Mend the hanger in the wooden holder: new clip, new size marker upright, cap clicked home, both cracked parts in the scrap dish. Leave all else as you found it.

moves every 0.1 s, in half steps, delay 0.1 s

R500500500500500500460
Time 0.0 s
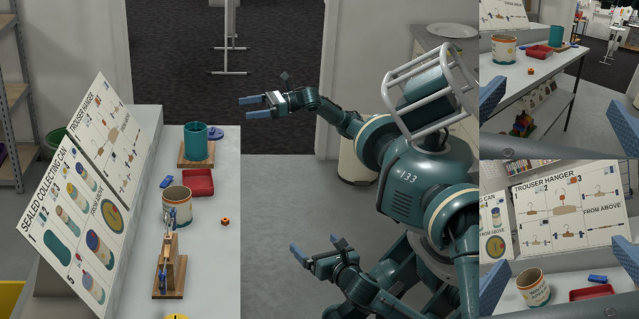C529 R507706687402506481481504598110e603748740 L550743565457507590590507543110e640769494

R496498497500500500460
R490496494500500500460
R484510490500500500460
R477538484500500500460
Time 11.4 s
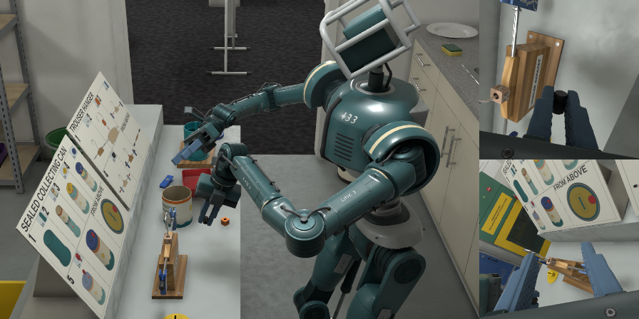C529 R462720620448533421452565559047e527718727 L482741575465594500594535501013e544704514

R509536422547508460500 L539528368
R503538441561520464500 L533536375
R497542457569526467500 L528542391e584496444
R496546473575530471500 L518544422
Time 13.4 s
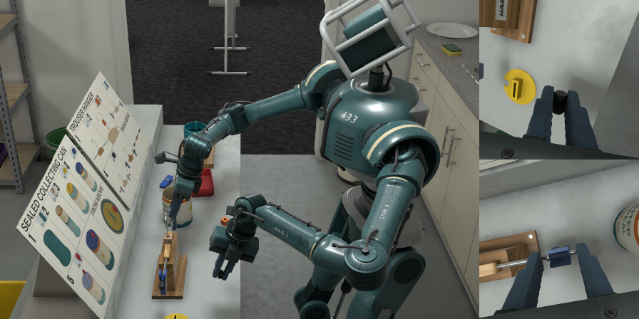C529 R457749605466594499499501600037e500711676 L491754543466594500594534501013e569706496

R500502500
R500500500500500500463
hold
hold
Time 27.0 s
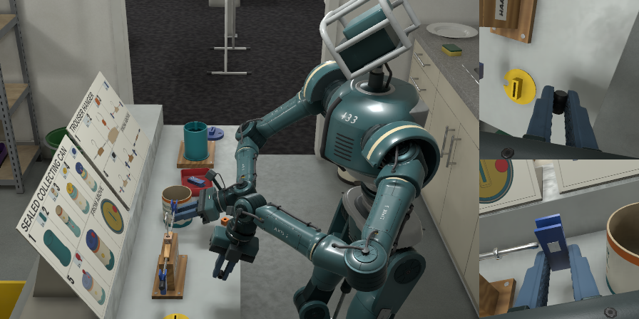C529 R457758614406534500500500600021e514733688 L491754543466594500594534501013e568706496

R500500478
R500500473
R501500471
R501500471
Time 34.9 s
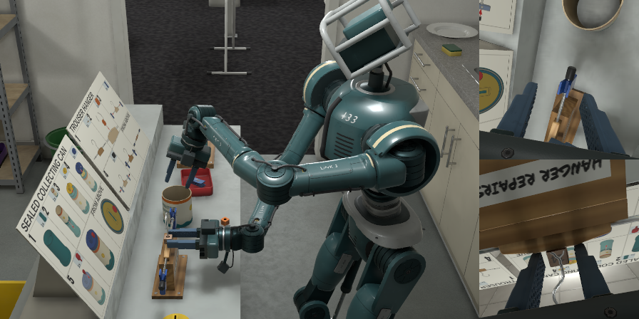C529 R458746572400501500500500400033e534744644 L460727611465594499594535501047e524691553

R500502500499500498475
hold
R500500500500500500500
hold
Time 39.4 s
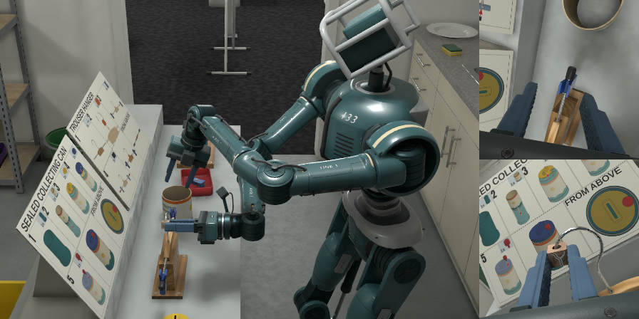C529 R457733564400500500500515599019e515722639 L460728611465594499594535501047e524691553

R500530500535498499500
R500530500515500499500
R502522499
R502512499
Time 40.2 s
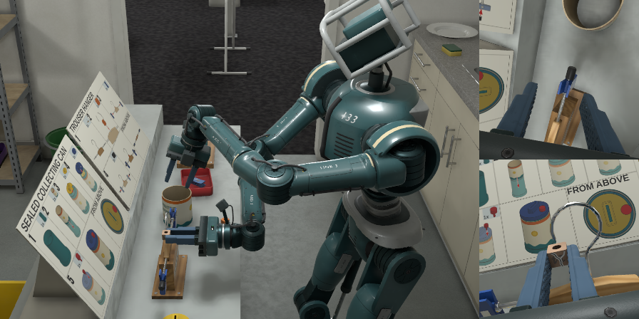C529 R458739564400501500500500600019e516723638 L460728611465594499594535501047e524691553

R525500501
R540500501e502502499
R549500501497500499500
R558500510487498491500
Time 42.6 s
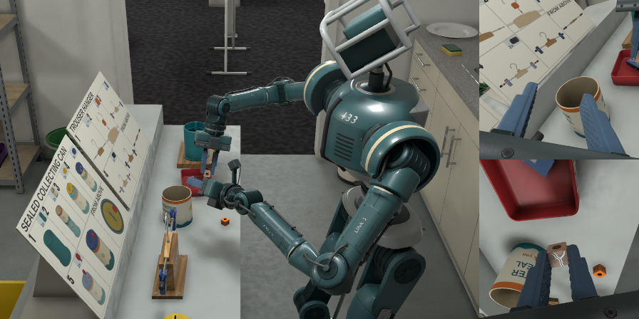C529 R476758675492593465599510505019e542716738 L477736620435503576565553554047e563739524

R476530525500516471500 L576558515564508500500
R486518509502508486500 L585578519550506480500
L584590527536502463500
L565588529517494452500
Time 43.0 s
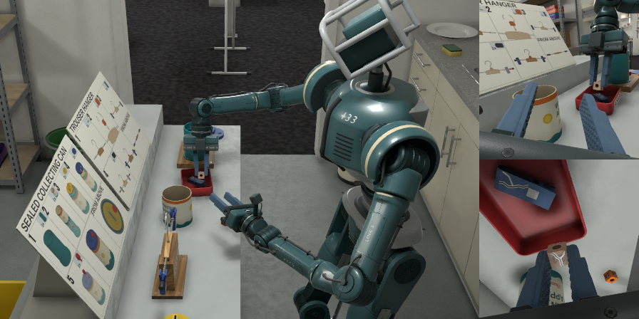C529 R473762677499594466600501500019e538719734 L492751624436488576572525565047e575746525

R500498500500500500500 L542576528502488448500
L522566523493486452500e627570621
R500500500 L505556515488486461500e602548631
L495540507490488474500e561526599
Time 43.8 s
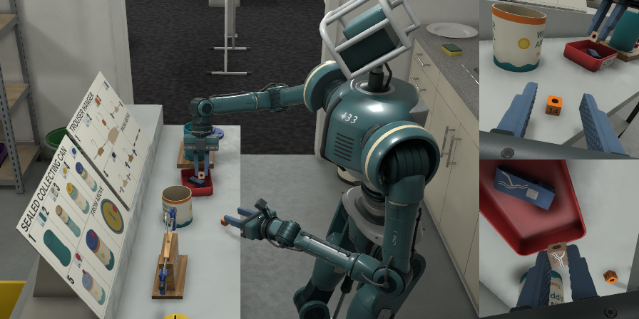C529 R474761677500594466600501500019e538719734 L498768629428518567568500573047e602761552

L495512507
L487522511
L483530515
L480534518
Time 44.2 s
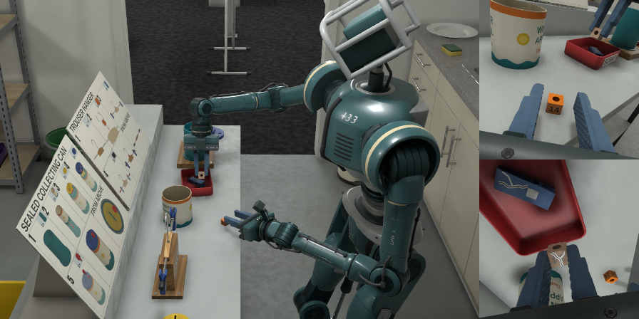C529 R473761677499594466600501500019e538719734 L495773632428518567568500573034e598761553

L484532517
L486526513
L491516509
hold
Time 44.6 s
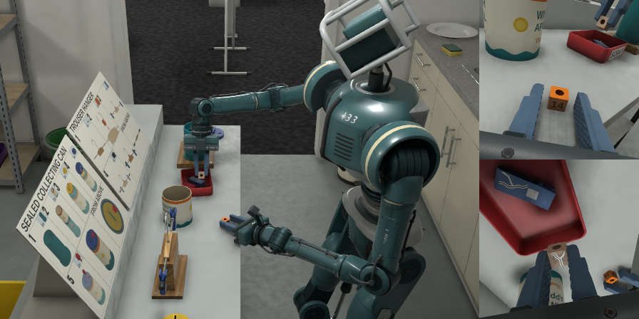C529 R473761677499594466600501500019e538719734 L492777634428518567568500573034e593760553

hold
L500502500502500499475
hold
hold
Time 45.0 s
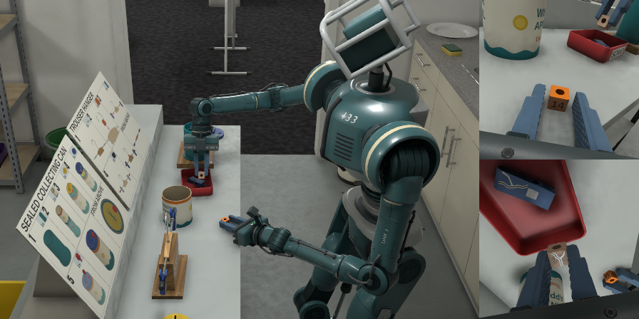C529 R473761677499594466600501500019e538719734 L492777635428517567568500573022e593760553

hold
hold
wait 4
Le495498494
Le489496487
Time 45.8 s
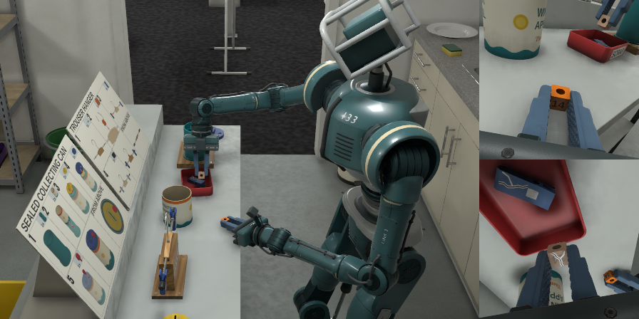C529 R474761677499594466600501500019e538719734 L492777635428517567568500573019e592760552

L500500500e489496485
L500490500e494498492
L500472500e506502504
L499450498493500503500
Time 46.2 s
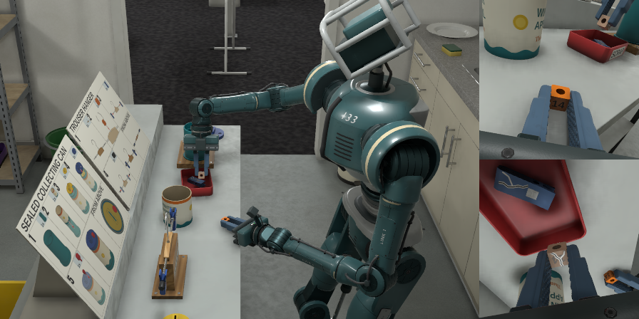C529 R473761677500594466600501500019e538719734 L492776634428518567568500573019e591760551

L500432496484498512500
L497422484468496526500e524506526
L492420464451494541500e516502510
L487422449439492549500
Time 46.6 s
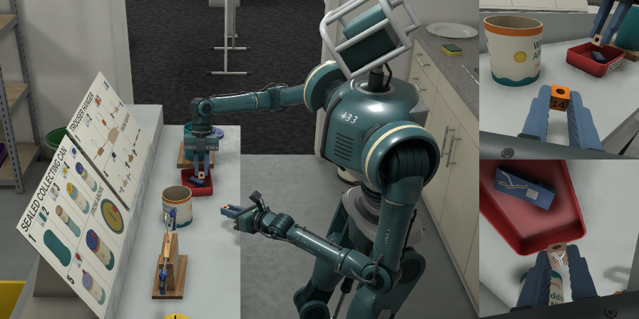C529 R474761677500594465600501500019e538719734 L492759631423519561564529571019e596761555

L485432436431490551500
L485440427427490551500
L483448424426490549500
L483452422424492545500
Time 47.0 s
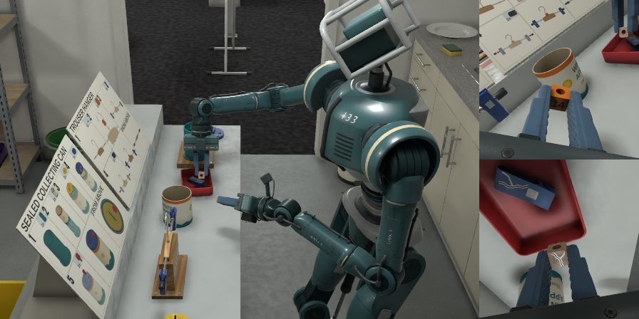C529 R474761677499594466600501500019e538719734 L489748618414517548543575550019e596760550

L483458422423492543500
L482462420422490542500
L479466419421488540500
R498506501 L479468419420488536500
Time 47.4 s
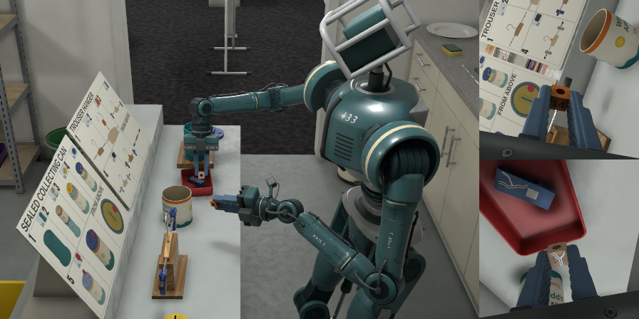C529 R474761677499594466600501500019e538719734 L484738599406511532510599494019e593757538

R495520504 L477474420419488534500e482470435
R495536504 L476476423421486534500e485470441
R497546504 L474480424418484533500e487472449
R498546501 L474486426418482528500e488474457
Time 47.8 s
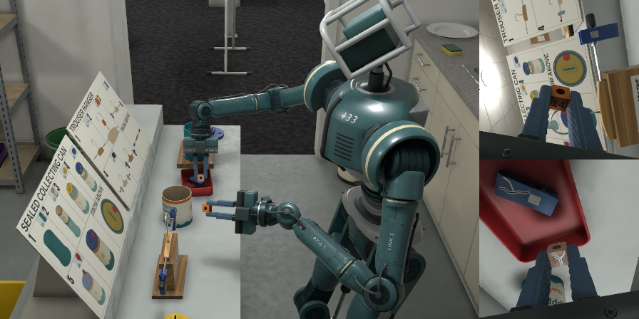C529 R473767677500594466600500500019e538721733 L480733584402503519492583445019e590751525

R498540501 L470490428417480526500e490476465
R500528500 L466496434419480525500e489482477
R500516500 L461504441421478525500e484490490
R500506500500500500510 L461510456430478520500e480496501
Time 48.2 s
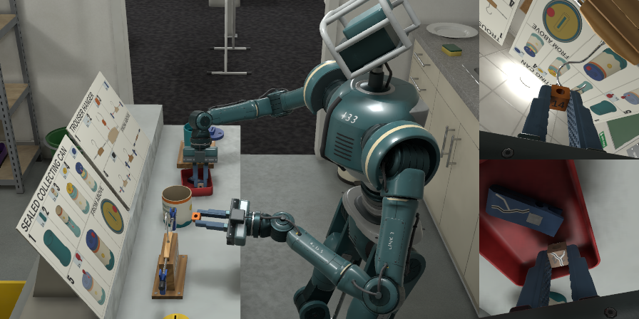C529 R473774677500594465600501500019e539723732 L473731569401491506491534406019e587747520

R500502500500500500509 L467514473447482514500
L476512487469488508500
L489508496486496502500
hold
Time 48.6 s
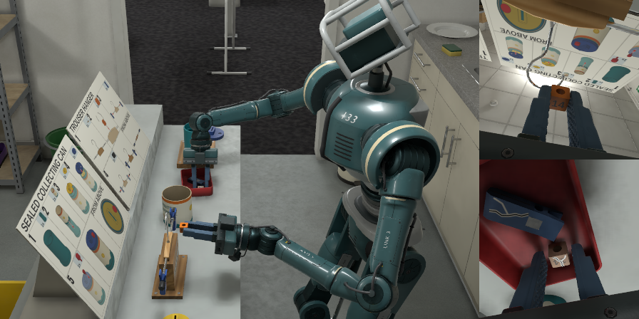C529 R472775677500594466600501500028e539723732 L467733564401483499500500400019e584747521

hold
hold
hold
hold
R500484500 L484514499502498499500
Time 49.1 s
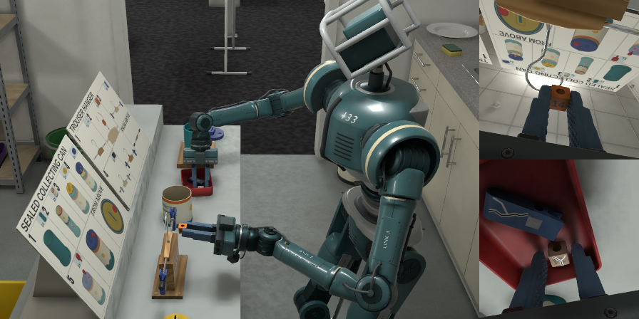C529 R473774677500594466600500500028e539723732 L467733564401483500500500400019e584747521

R500464500501500502520 L468524498
R498440501503502505500 L457522498
R496422502507504510500 L459512497
R492410506519510526500 L469504499
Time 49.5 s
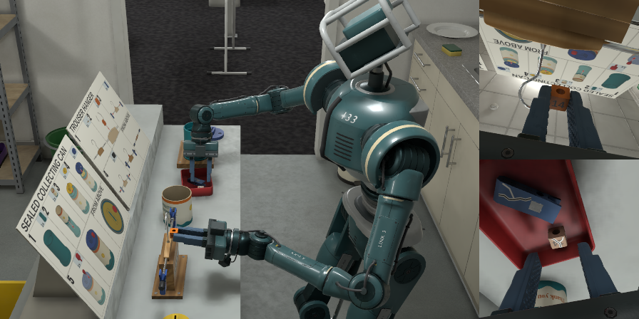C529 R472763678495595468600505499048e539719734 L459737564401483499501500400019e579748526

R489410510533514542500 L479500499502500499500
R490434507531514541500 L491492500503500501500
R491460504521510530500 L497486499
R495484504511506515500 L498480501
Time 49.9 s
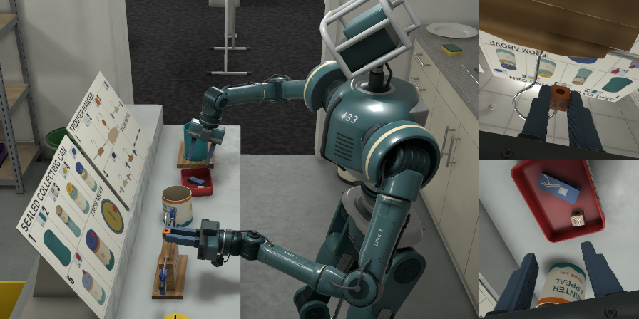C529 R470749679468594489595531493048e539712738 L457736564401483499501501400019e576748527

L500478500491500500500
L501474502469500499500e485476469
L499476503446500499500e482464458
L499482503434500501500e481460456
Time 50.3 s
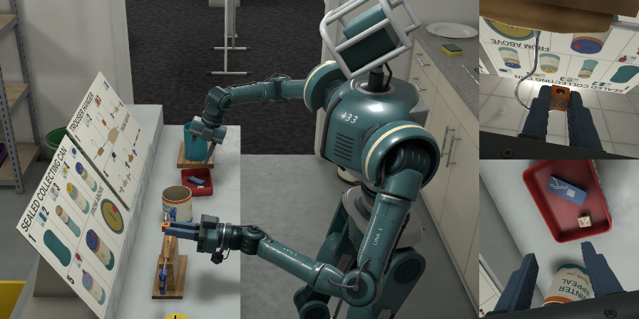C529 R470748679466594491594533493048e539712738 L456730564401484503501474403019e574743521

L500484504429500501500
L501488506428500499500
L499488507428500499500
L500490509428500499500
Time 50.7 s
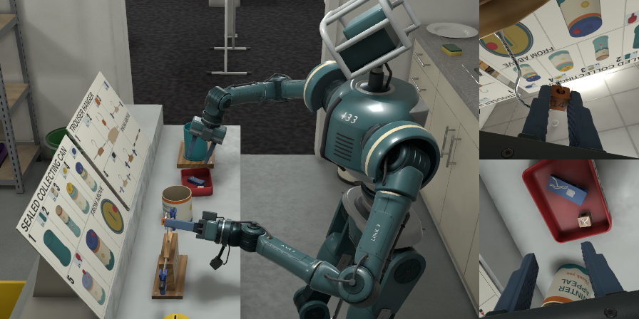C529 R470748679466594491594533493048e539712738 L456728565401487509502434425019e570734513

L501492511429500501500e476448467
L501494511429500501500
L499494512428500499500
L500496513428500499500
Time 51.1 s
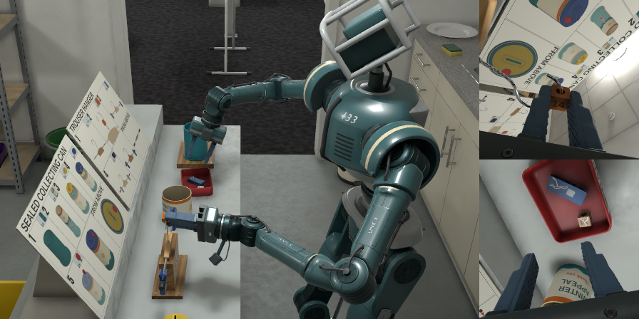C529 R470748679466594491594533493048e539712738 L456726567401494514502405468019e565724507

L500498513428500499500
L500500513427500500500
L500500513428502499500e467448496
L500502513428502499500e468448498
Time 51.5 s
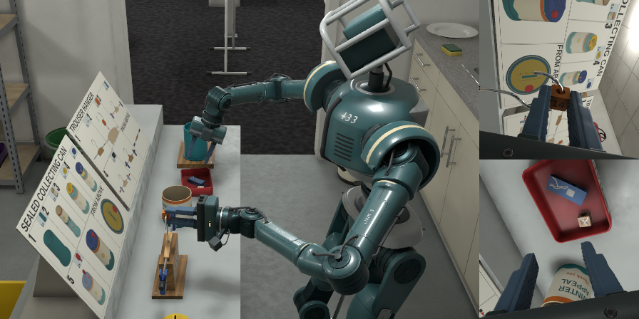C529 R470748679466594491594533493048e539712738 L456726570401503515501403526019e559714505

L500504513429500501500e468452502
L500506513429500501500
L499506512428500499500
L500508509428500499500
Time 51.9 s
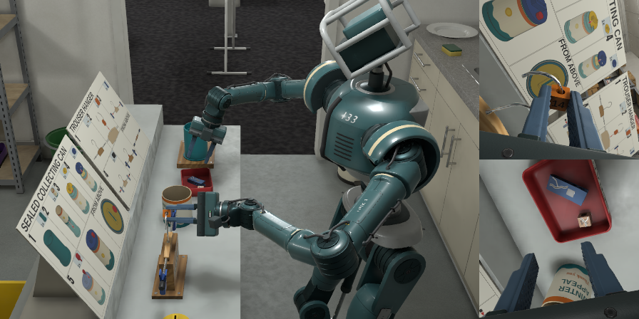C529 R470748679466594491594533493048e539712738 L456727573401510511500425566019e552704506

L500510509428500499500
L500512509429500501500e466460521
L499512507429500501500
L500512504428500499500
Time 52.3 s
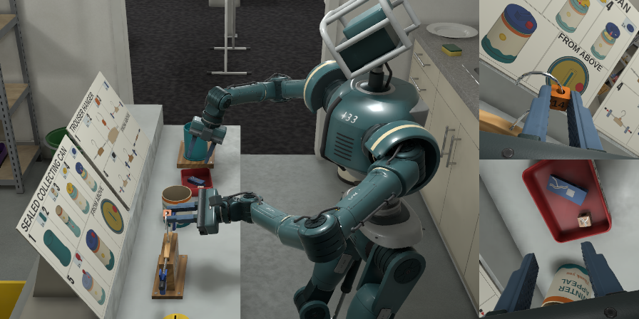C529 R470748679466594491594533493048e539712738 L456729575401514504500469595019e545696510

L501514502428500499500
L500514500428500499500
L499514498428500499500
L499512498429500501500e472472533
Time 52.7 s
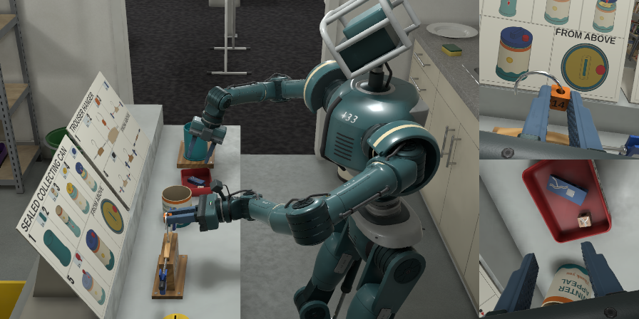C529 R470748679466594491594533493048e539712738 L456731575401515496499521598019e539690516

L501514497431500500500e473474535
L501518493440500500500e476480534
L498522487455500499500
L498520487496500500500
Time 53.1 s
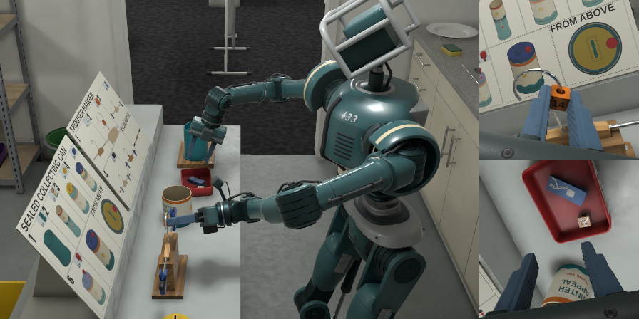C529 R470748679466594491594533493048e539712738 L456735573401511489498560580019e535686522

L499516489536500501500
L502516490560500500500
L501514493569500500500
L500518496567500501500
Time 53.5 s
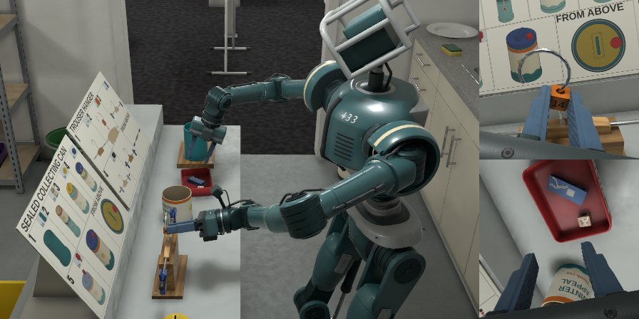C529 R470748679466594491594533493048e539712738 L456738571401514494499528596019e539693516

R500500500 L501522497558500501500
L501526497536500501500
L501528497e503516501
L500520500
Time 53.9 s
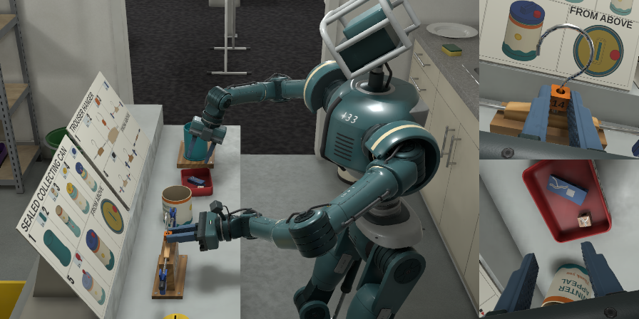C529 R470748679466594491594533493048e539712738 L456744570401515499499500600019e543700514

L498508501500500500513
L500504500
hold
hold
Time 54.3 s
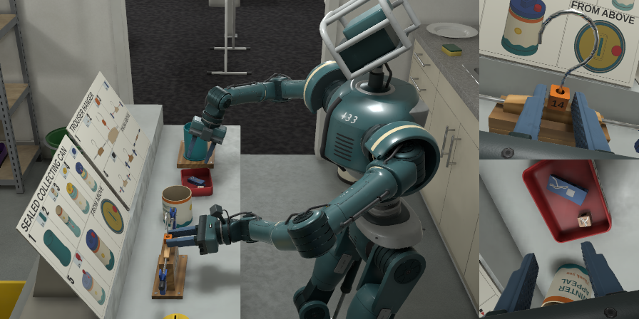C529 R470748679466594491594533493048e539712738 L456745571401514499499500600032e543700514

hold
hold
L516498501
L536494501500500500516
L557488499
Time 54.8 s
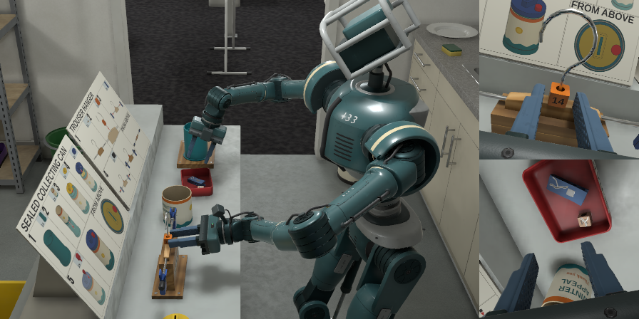C529 R470748679466594491594533493048e539712738 L461744571401514499499500600041e544700513

L570486498
L574490489
L572494474e537490462
L572498457
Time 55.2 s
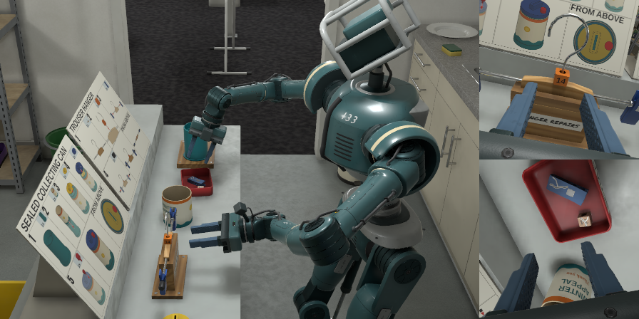C529 R470748679466594491594533493048e539712738 L475743568401515499499500600048e551699506

L569500445
L556502451
L537502467
L516502483e531504481
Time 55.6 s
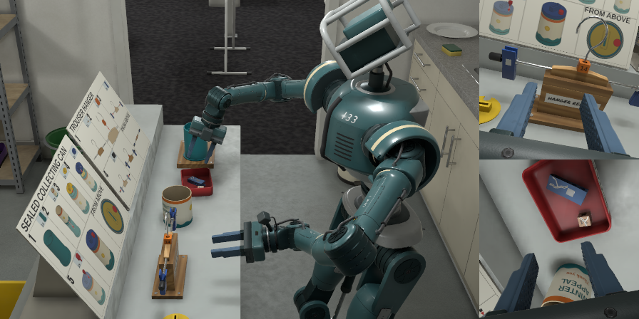C529 R470748679466594491594533493048e539712738 L487743558401515499499500600048e562698497

Le514508493
L501500497500500500500
hold
hold
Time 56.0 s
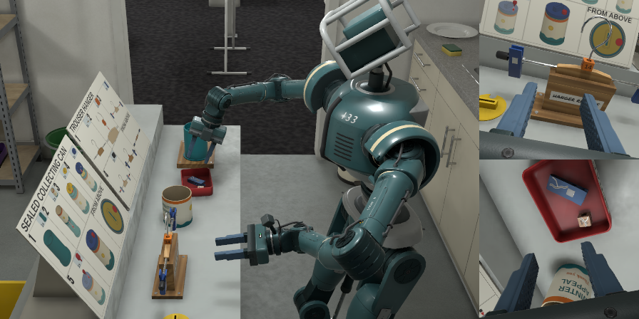C529 R470748679466594491594533493048e539712738 L488743557401515499499500600048e564699496

L499500503
hold
hold
hold
hold
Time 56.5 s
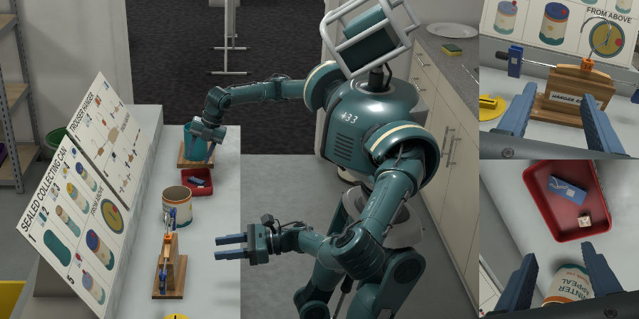C529 R470748679466594491594533493048e539712738 L488743558401514499499500600048e564699496

hold
hold
hold
hold
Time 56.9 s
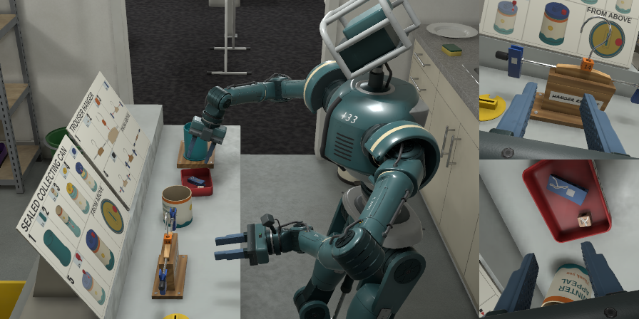C529 R470748679466594491594533493048e539712738 L488743558401515499499500600048e564699496

hold
hold
hold
hold
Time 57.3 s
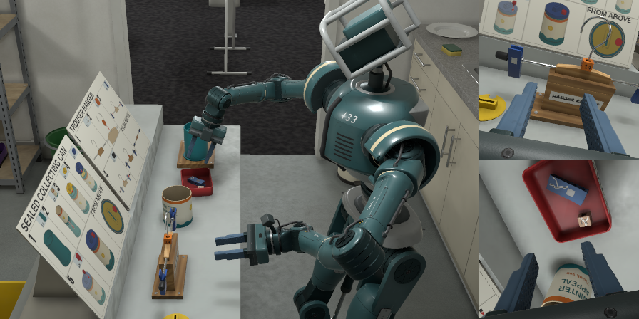C529 R470748679466594491594533493048e539712738 L488743558401515499499500600048e564699496

done
